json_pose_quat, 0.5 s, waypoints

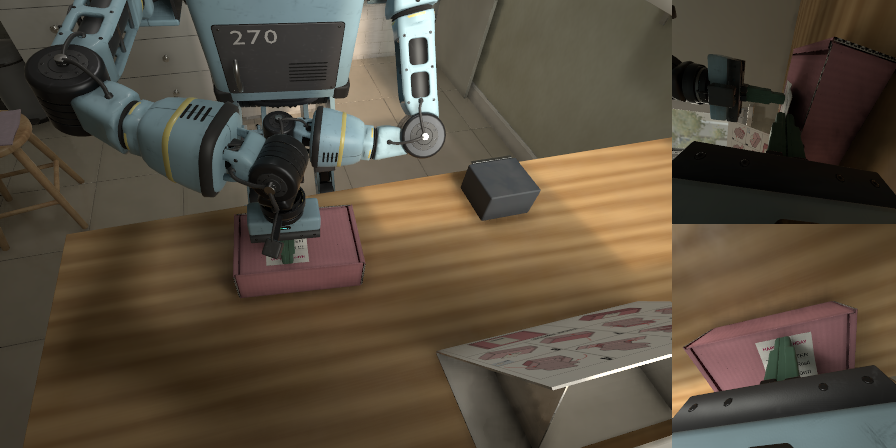R 518 -20 88, 0 -1 -100, 1 -100 1, 0. L 417 -20 91, 99 -1 -14, -14 0 -99, 0. Base. Camera 944 -11 683, -63 11 -77, 13 99 3
{"right": {"position": [0.518, -0.020, 0.088], "rotation": [0.003, 1.000, 0.006, 0.002], "gripper": 0.000}, "left": {"position": [0.417, -0.020, 0.091], "rotation": [0.459, -0.532, 0.538, -0.466], "gripper": 0.000}, "base": [0.000, 0.000, 0.000]}

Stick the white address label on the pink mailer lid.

{"right": {"position": [0.518, -0.020, 0.084]}, "left": {"position": [0.406, -0.020, 0.093], "gripper": 0.011}}
